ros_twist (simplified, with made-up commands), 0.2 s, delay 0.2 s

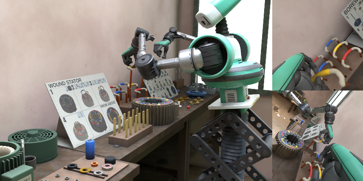R 509 -310 1064, 5 28 -96, 16 94 29, 12, tips 17 28 106, 17 66 108, 6 43 74, -10 40 66, -22 39 59. L 580 -64 1019, -7 2 -100, -95 29 7, 1, tips 18 -35 106, 19 -56 108, 6 -45 63, -10 -42 56, -22 -42 51. Base. Camera -332 1619 1250, 46 -87 -18, -88 -47 1

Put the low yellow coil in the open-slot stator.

right_twist: {linear: {x: 0.000, y: 0.000, z: 0.000}, angular: {x: 0.00, y: 0.00, z: 0.00}}
right_gripper: {position: 0.013}
right_thumb: {thumb_x: 0.000, thumb_y: 0.000, thumb_z: 0.000}
right_index: {index_x: 0.000, index_y: 0.000, index_z: 0.000}
right_middle: {middle_x: 0.000, middle_y: 0.000, middle_z: 0.000}
right_ring: {ring_x: 0.000, ring_y: 0.000, ring_z: 0.000}
right_little: {little_x: 0.000, little_y: 0.000, little_z: 0.000}
left_twist: {linear: {x: -0.191, y: -0.025, z: 0.002}, angular: {x: -0.02, y: 0.03, z: -1.52}}
left_gripper: {position: 0.000}
left_thumb: {thumb_x: 0.000, thumb_y: 0.000, thumb_z: 0.000}
left_index: {index_x: 0.000, index_y: 0.000, index_z: 0.000}
left_middle: {middle_x: 0.000, middle_y: 0.000, middle_z: 0.000}
left_ring: {ring_x: 0.000, ring_y: 0.000, ring_z: 0.000}
left_little: {little_x: 0.000, little_y: 0.000, little_z: 0.000}
cmd_vel: {linear: {x: 0.000, y: 0.000}, angular: {z: 0.00}}
